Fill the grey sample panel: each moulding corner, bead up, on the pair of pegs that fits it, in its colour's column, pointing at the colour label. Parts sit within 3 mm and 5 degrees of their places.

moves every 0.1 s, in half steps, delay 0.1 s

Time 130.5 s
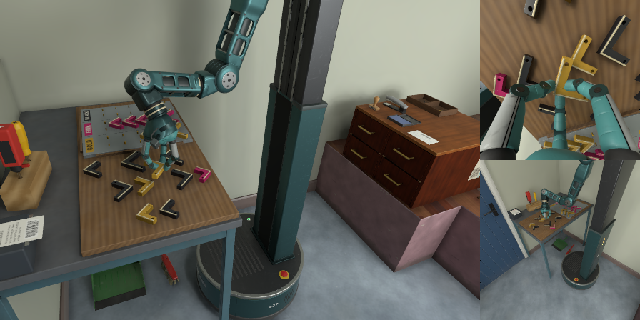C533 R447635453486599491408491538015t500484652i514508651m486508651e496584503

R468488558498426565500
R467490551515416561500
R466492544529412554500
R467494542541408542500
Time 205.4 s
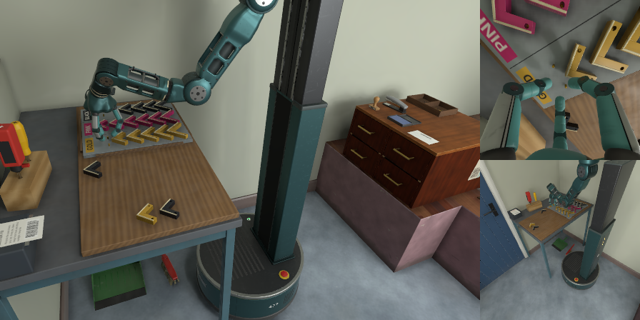C533 R397636487499600500581501442032t500476652i521512652m479512652e471595499

R566502387
R566500387
R567500390499502497500
R567500390
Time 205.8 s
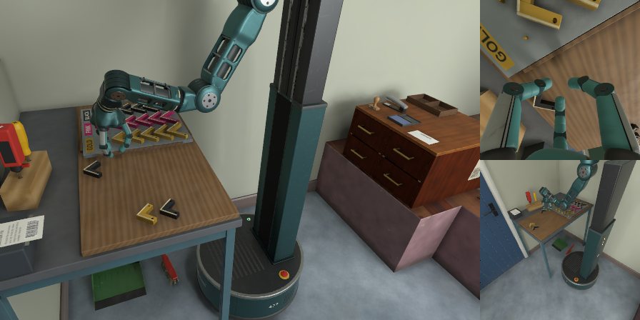C533 R411636463499600500581501441032t500476652i521512652m479512652e478596489

R568500388
R568500388
R567500390
R567500390
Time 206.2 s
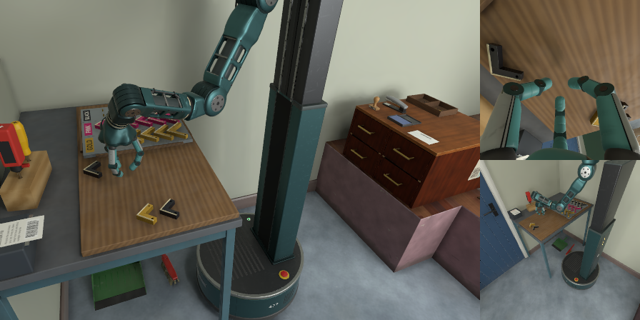C533 R426637439500600500581500441032t500476652i521512652m479512652e482593478

R567500390
R564500393
R557498403
R548498420500502500500
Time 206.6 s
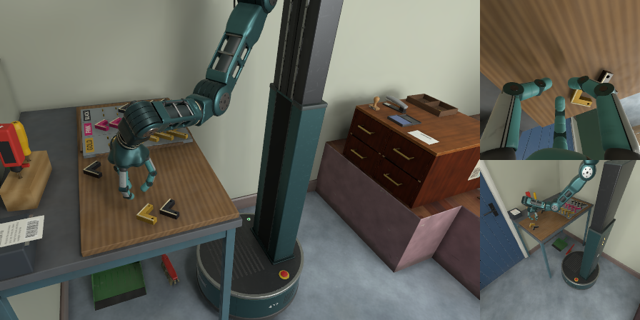C533 R440637416500600500581500441032t500476652i521512652m479512652e486585463

R535502443
R521506466498500499500
R509512484
R502514494
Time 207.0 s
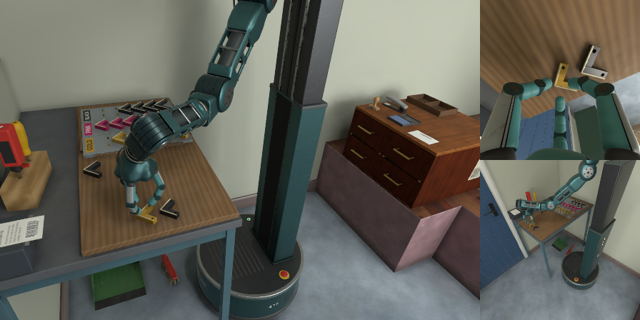C533 R445638408500600500580500441032t500476652i521512652m479512652e487579457

R501512498
R500508500
hold
hold
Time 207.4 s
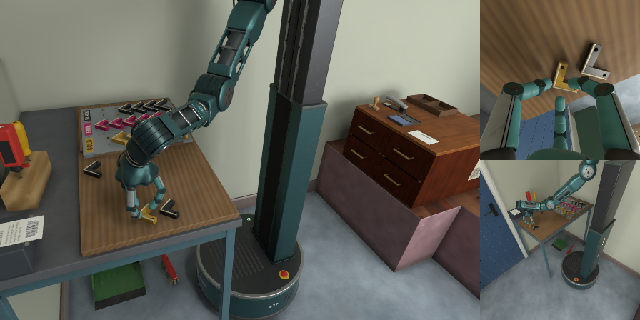C533 R445640407500600500580500441032t500476652i521512652m479512652e487579457

hold
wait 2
R498508499
R496518498t500502500i498499500m502499500
R496522498t500504500i496498500m503498500
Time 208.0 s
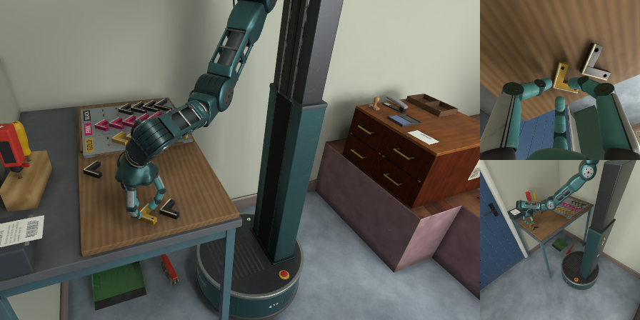C533 R445641407500600500581500441032t500476652i521512652m479512652e487579456

R498522499
R500516500t500504500i496498500m504498500
R501510498t500504500i496498500m504498500
Ri496498500
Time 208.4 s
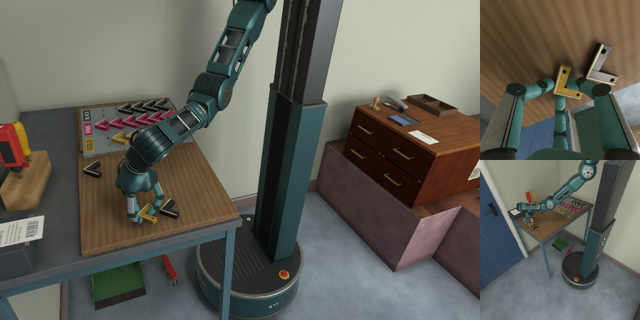C533 R444645407500600500580500441023t500480652i517510652m482510652e486578456

R500500500t500504500i496498500m504498500
Rt500499500i499499500m501500500
Rt500507497i490494495m509495495
R500492500t500512493i483490489m516491490
R500480500t500514493m517490490
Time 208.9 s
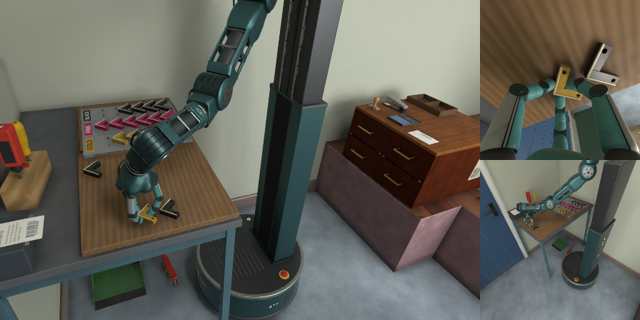C533 R444645407500600500581500441018t500482652i515509653m485509652e486578456

R500468500t500512494m515491491
R498464504
R488466519
R474474539i485491492m515491492
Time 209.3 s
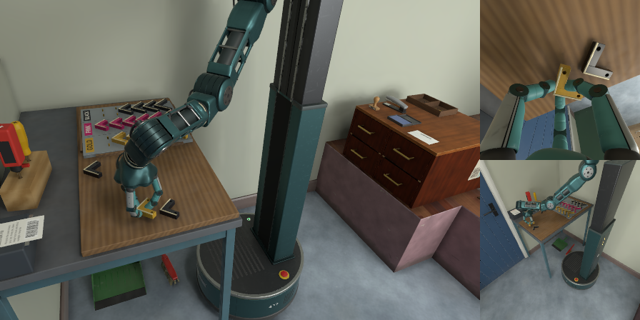C533 R444639408500600500581500441016t500484651i514508651m486508651e486580458

R456486566
R441496590
R432500606i485491491
R429500609
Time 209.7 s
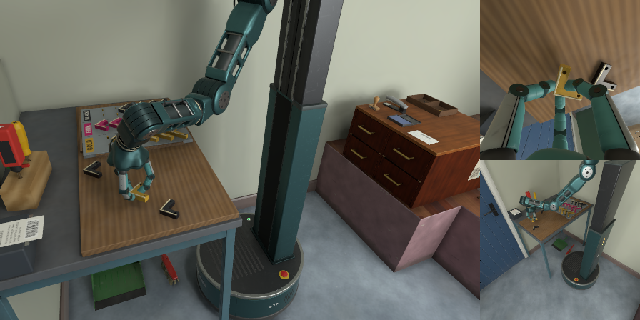C533 R434636423500600500580500441015t500484651i513508652m486508651e483588470

R429500609
R432500608
R432500608
R430500607
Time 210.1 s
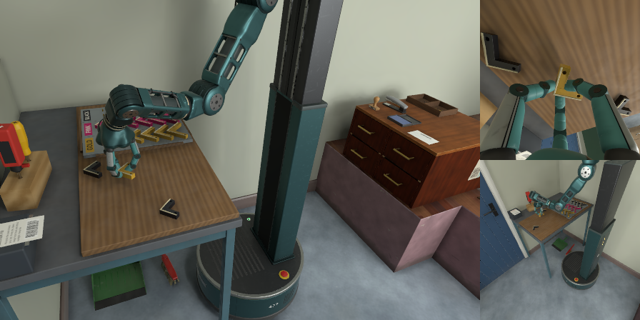C533 R419636447500600500581499441016t500484651i514508652m486508651e478593483

R429500609
R429500609
R430500607t500512494i484490490m515490491
R431500603t500513494i483490490m517489490
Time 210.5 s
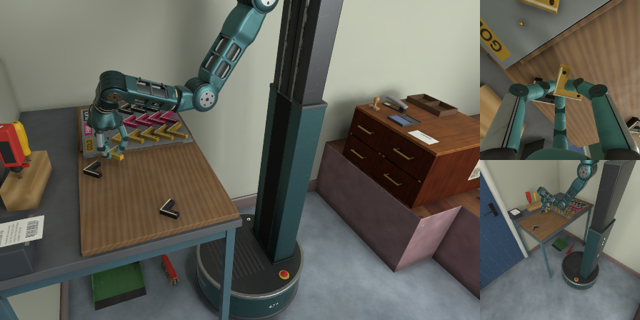C533 R404636470501600500581499441016t500484651i514508652m486508651e472594493

R439500596t500515492i481488487m519488488
R447500582t500517491i478487485m521487486
R460502561m521487486
R474502541m521487486
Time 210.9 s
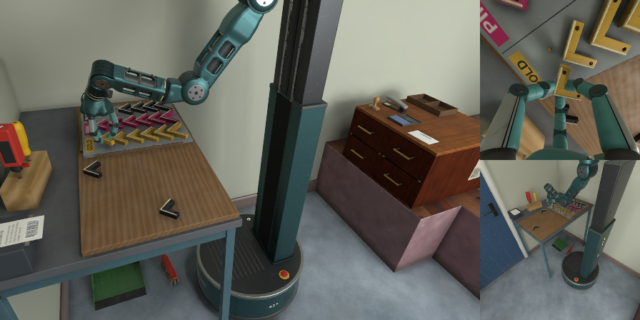C533 R391636489501600500581499441015t500484651i514508652m486508651e466592500

R487508520
R495512507
R500510500
R503508499
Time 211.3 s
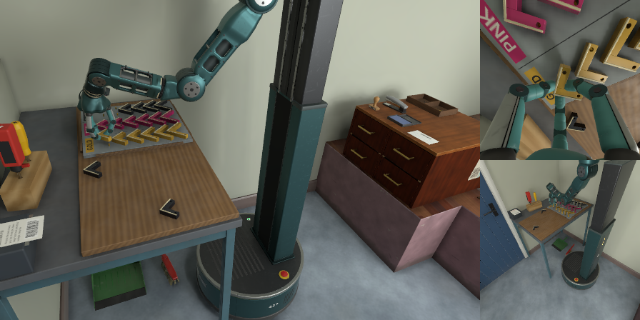C533 R388638493500600500581500441015t500484651i514508652m486508651e465592501

R500506500
hold
hold
hold
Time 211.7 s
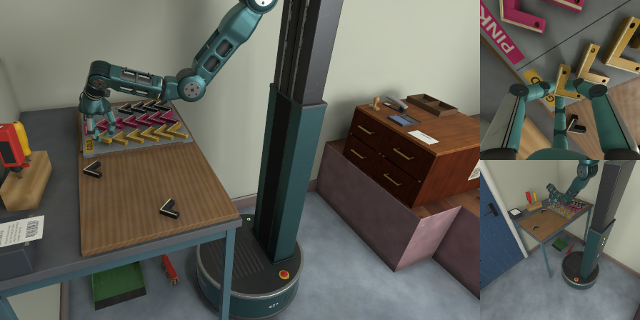C533 R388639493500600500580500441015t500484651i514508652m486508651e465592501

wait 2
R500502500500502500500
R498508499
R498512499i479487486m520487487
R500512500i479487486m520487487
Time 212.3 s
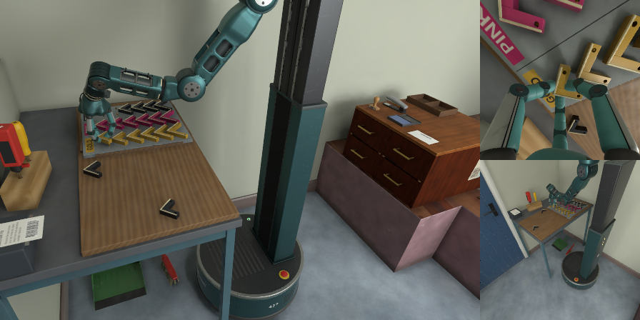C533 R388640493500600500580500440015t500484651i514508652m486508651e465591501

R502512501i479487485m520487486
R500510500i479487485m520487486
R500508500i479487486m520487487
R500506500i479487486m520487487
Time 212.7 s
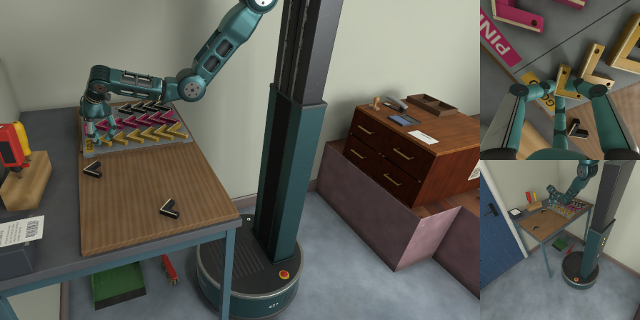C533 R388642493500600500580500440015t500484651i514508651m486508651e465592501

Ri479487486m520487487
Ri479487486m520487487
Ri479487486m520487487
Ri479487486m520487487
Ri479487486m520487487
Ri479487486m520487487
Ri479486486m520487487
Rt500513494i484490490m516490491
Rt500504498i494496497m506496497
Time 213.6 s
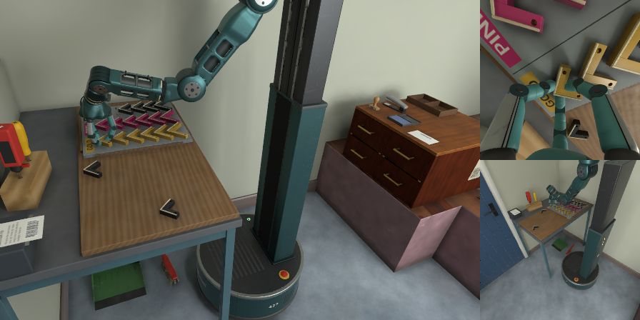C533 R388643493500600500580500440015t500484651i514508651m486508651e465592501

Rt500499500i501500500m499500500
Rt500499500
Rt500498500i502501500m499501500
Rt500498500i502501500m499501500
hold
Ri503502500m499501499
R502500501t500499500i504502501
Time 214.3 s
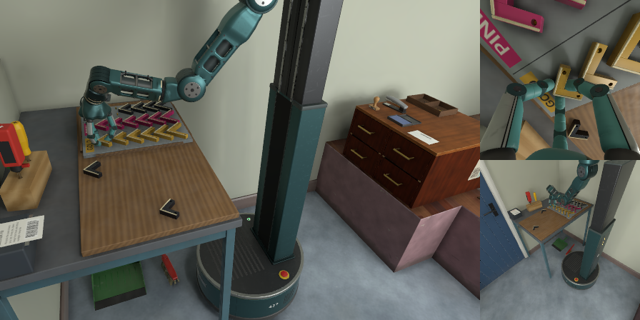C533 R388643493500600500580500440021t500480652i515508651m483510652e465592501

R500492500t500496500i508505501m496502500
R500484500i510506501
R500476500t500496501i510506502m496502502
R501472498i504503501
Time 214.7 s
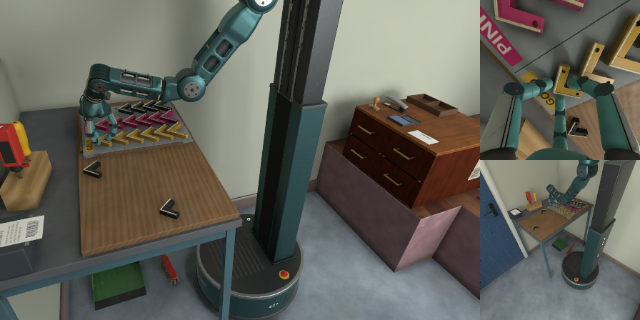C533 R388640493500600500580500440032t500476652i523513652m480512652e465592501

R500478485i499500501m498501501
R502486466
R505494437
R507498407
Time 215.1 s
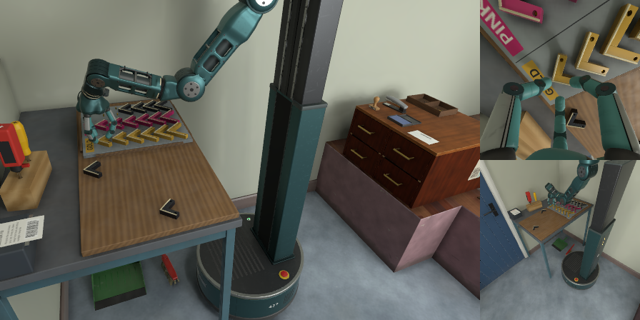C533 R389637486500600500580500440034t500475653i523513653m478513653e464590497

R511500389
R510498387
R509500399
R508500416
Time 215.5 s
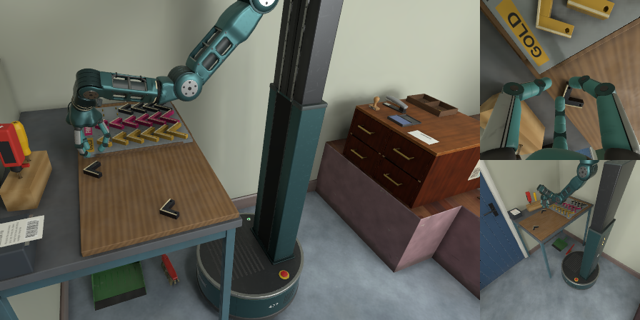C533 R391637463500600500580500440034t500475653i523513653m478513653e462584485

R507502440
R503506462500498500500
R502512481
R501512494
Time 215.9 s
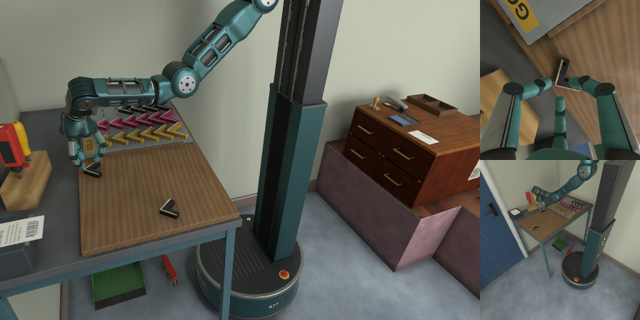C533 R392638454500600501580500441034t500475653i523513653m478513653e461580479

R501512498
R500510500
hold
hold
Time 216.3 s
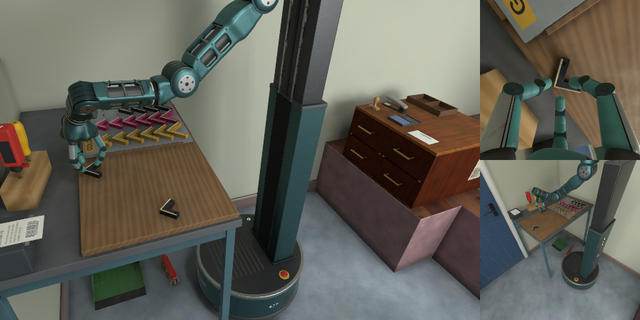C533 R392640453500600500580500441034t500475653i523513653m478513653e461580479

hold
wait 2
R500508500
R500516500t500503500i497498500m503498500
R500520500t500505500i495497500m505497500
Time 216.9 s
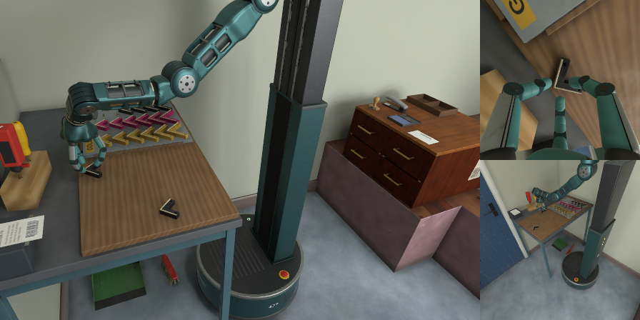C533 R392642453500600500580500441033t500475653i522513653m478513653e461579479

R500522500t500505500i495497500
R500518500t500505500i495497500m505497500
R500510500t500505500i495497500m505497500
R500504500t500505500i495497500m505497500
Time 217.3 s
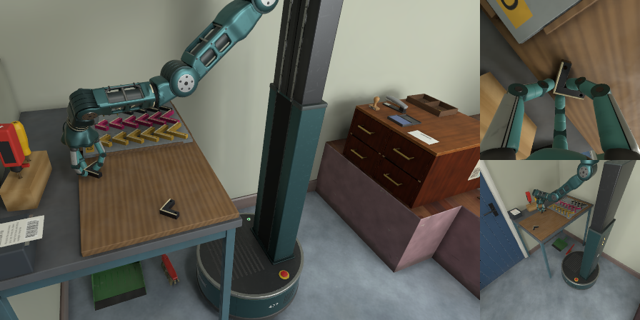C533 R392645453500600500580500441021t500482653i517510653m484509653e460579479

Rt500501500i499499500m503498500
Rt500507496i490494494m510495494
R500500500t500514492i481489487m518490488
R500492500t500520489i474485482m524486483
R500482500t500518490i476486484
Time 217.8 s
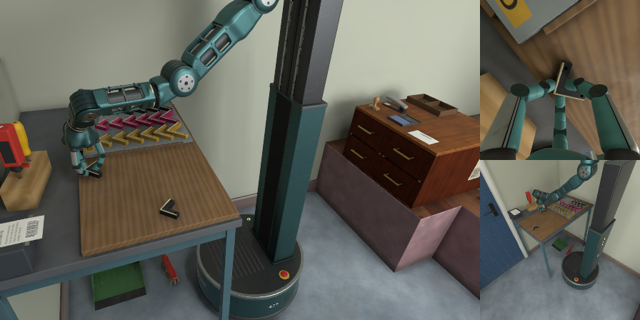C533 R392645453500600500580500441016t500484652i515508652m486508652e460579479

R499470502
R500464504m522487485
R498466521
R493474543
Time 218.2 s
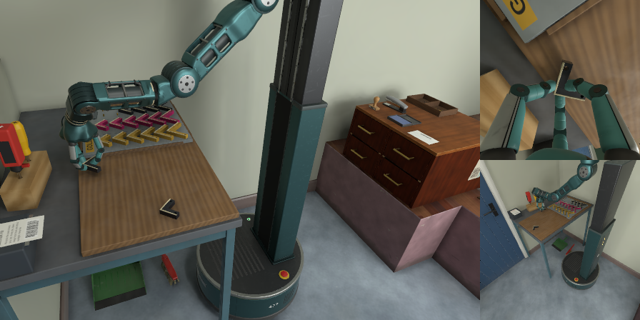C533 R392639454500600500581500441015t500484651i514508652m487508652e461581481

R487484575
R483494604
R480500622
R478500626
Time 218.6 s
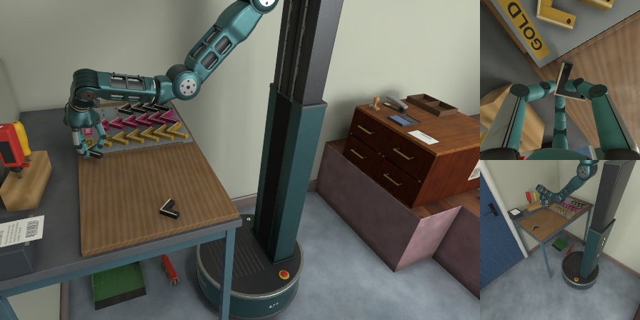C533 R389636472500600500580500441015t500484651i514508652m487508652e462587492

R478500626
R478500626
R480500627
R480500627
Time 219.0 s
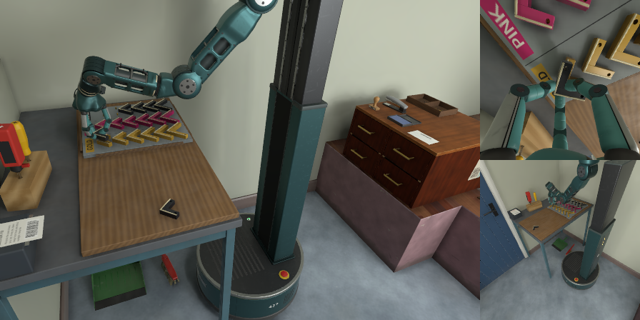C533 R384636499500600500581500441015t500484651i514508652m487508652e461590505

R478500626
R478500626
R478498626
R482500623
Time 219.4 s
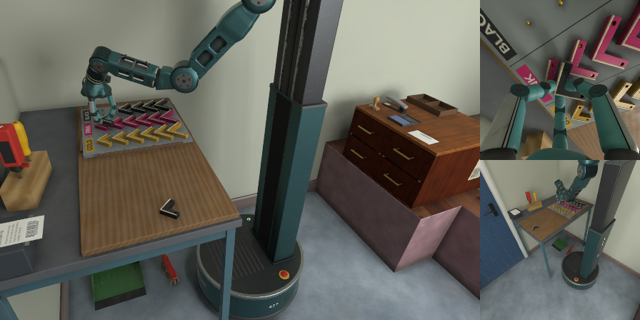C533 R379636527501600500580500441015t500484651i514508652m487508652e458588517

R483500610
R485500594
R490500570
R494502545
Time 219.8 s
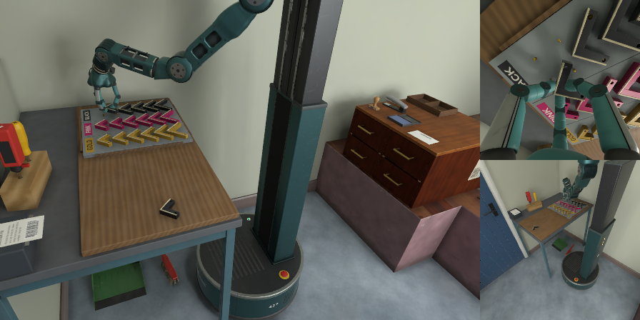C533 R376636549501600500580499441015t500484651i514508652m487508652e454583527

R495508522
R499512508
R499510502
R500508500
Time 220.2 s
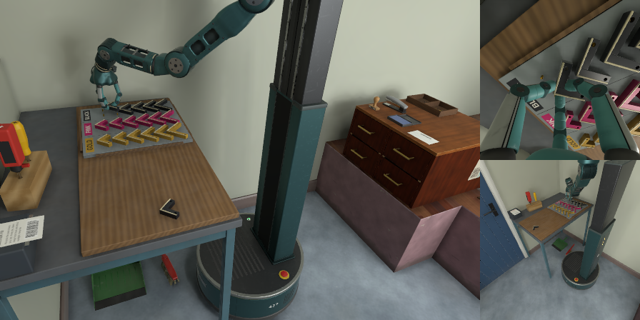C533 R375638554500600500581500441015t500484651i514508652m487508652e454582529

hold
hold
hold
hold
hold
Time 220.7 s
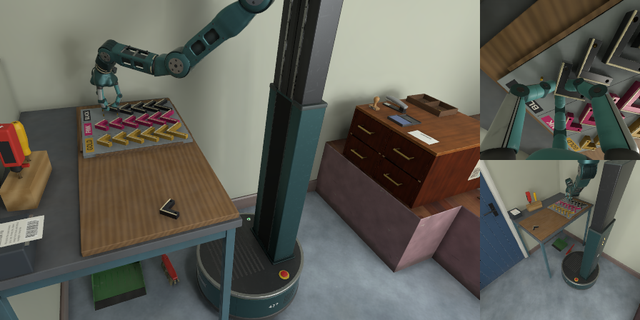C533 R375639554500600500580500441015t500484651i514508652m487508652e454582529

R500502500
R500504500
R498508499
R498512499
R500512500
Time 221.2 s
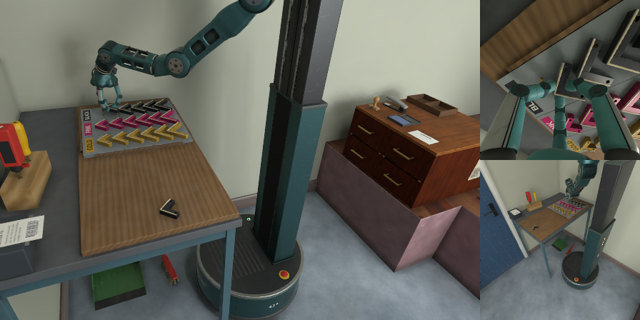C533 R375640553500600500580500441015t500484651i514508652m487508652e454582529

R500512500
R500510500
R500508500
hold
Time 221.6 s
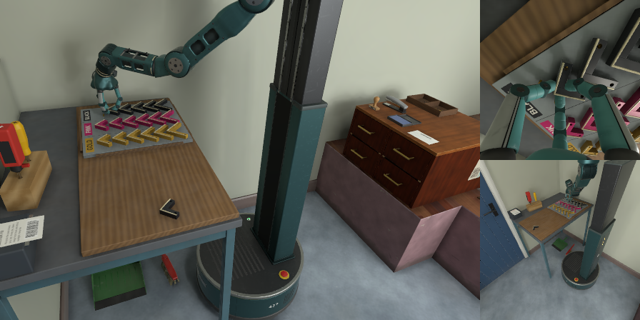C533 R375642554500600500580500441015t500484651i514508652m487508652e454582529

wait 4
Rt500509496i488493494m512493494
Rt500501500i499500500m501500500
Rt500499500i501500500m499500500
Rt500498500i501501500m499501500
Rt500498499i501501499m499501499
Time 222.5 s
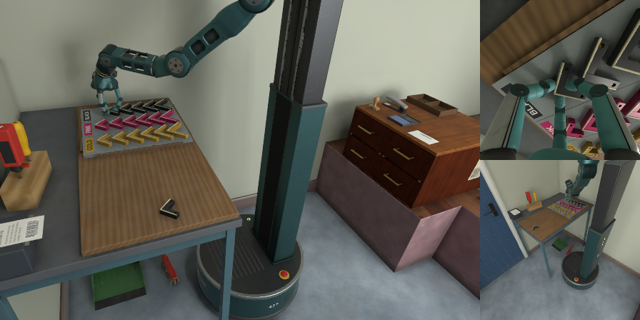C533 R375643554500600500580500441020t500482652i516509652m484509652e454582529

Rm499501499
Ri502501500
hold
R500498500t500496501i506503501m496502501
R500488500t500495501i507504501
R500478500t500496501i508505501m496502501
